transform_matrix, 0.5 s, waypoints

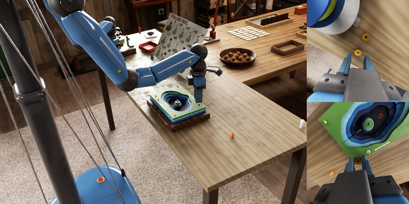R 549 -244 103, -1 0 -100, 39 92 0, 25. L 412 540 57, 0 0 -100, 37 -93 0, 39. Base. Camera -68 -1200 830, 32 78 -54, 90 -43 -8
right matrix: -0.923 0.385 -0.006 0.549 0.385 0.923 -0.001 -0.244 0.006 -0.003 -1.000 0.103; gripper: 0.025
left matrix: 0.929 0.371 -0.001 0.412 0.371 -0.929 -0.002 0.540 -0.002 0.002 -1.000 0.057; gripper: 0.039
base: 0.000 0.000 0.000

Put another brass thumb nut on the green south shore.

right matrix: -0.922 0.387 -0.004 0.553 0.387 0.922 -0.002 -0.246 0.003 -0.003 -1.000 0.088; gripper: 0.000
left matrix: 0.929 0.371 -0.001 0.413 0.371 -0.929 -0.002 0.540 -0.002 0.002 -1.000 0.056
